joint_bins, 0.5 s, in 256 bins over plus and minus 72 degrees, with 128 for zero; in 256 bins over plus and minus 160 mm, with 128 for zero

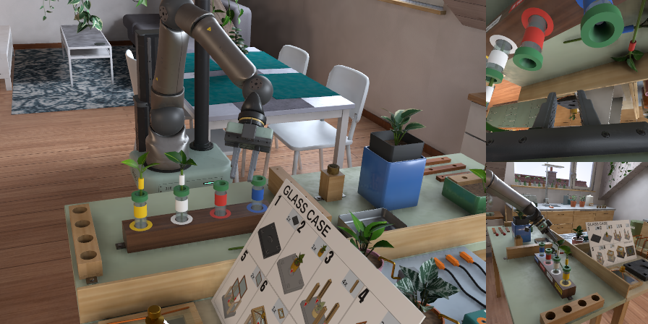R joints 5 15 25 107 -60 46 82, 601 47 176, 57 -38 -73, 46 88 -10, 30. Torso joints 402. Camera 1649 -369 711, -85 34 -41, 35 93 4

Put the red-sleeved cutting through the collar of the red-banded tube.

130 172 146 55 171 179 67 70 128
